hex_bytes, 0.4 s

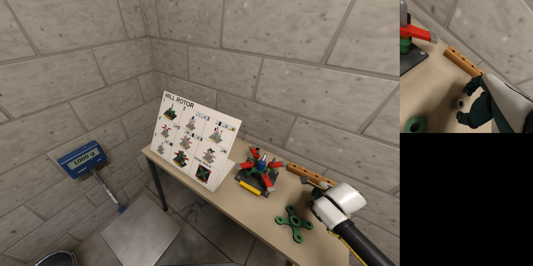R 483 648 318, 0 100 0, 62 0 78, 43, tips 15 17 124, 23 76 126, 7 76 125, -10 40 66, -21 39 59. Base. Camera 696, 0 65 76, 100 0 0

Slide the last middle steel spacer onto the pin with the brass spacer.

8028199557EB81781ED5E80181A8018017B98028007C7802800800800800800800800800800
